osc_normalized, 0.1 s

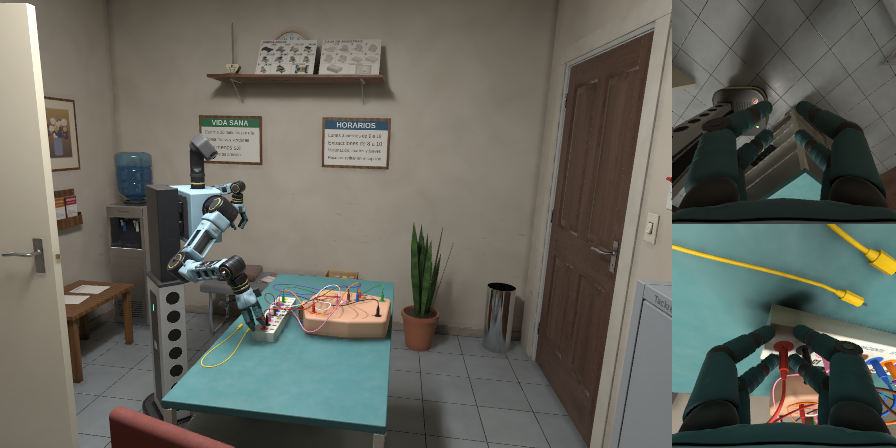R 30 -620 60, 34 -14 -93, 45 89 3, 18, tips 18 -17 130, 19 17 131, -19 12 131, -19 -13 131. L 371 318 207, 0 10 -100, 100 -1 0, 24, tips 19 20 131, 19 -20 131, -19 -20 131, -19 21 132. Base. Camera -598 -1904 693, 59 79 -19, 80 -59 2

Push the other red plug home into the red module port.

[0.003, -0.002, 0.020, 0.017, 0.040, 0.000, 0.63, 0.000, 0.009, -0.004, 0.000, 0.000, 0.000, 0.000, 0.000, 0.000, 0.000, 0.000, 0.000, 0.000, 0.000, 0.000, 0.000, 0.000, 0.000, 0.58, 0.000, 0.000, 0.000, 0.000, 0.000, 0.000, 0.000, 0.000, 0.000, 0.000, 0.000, 0.000, 0.000, 0.000, 0.000]
